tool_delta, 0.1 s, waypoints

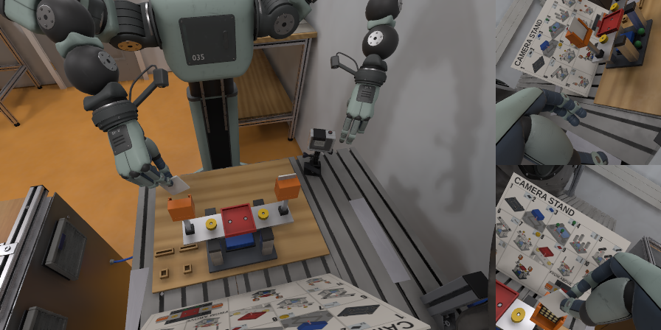R -142 345 268, 38 93 5, 15 -1 -99, 0, tips 13 33 104, 14 44 105, 5 37 53, -8 36 47. L 243 410 468, 1 100 0, 33 0 94, 44, tips 13 -11 104, 20 -68 105, 5 -68 105, -8 -34 55. Base. Camera 635, 0 75 66, 100 0 0

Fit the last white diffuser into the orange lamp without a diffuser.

R497500504495500507501t501511496i502489496m500500500r500500500 L500500500501500500501t500500500i500500500m500500500r500500500 B500500500
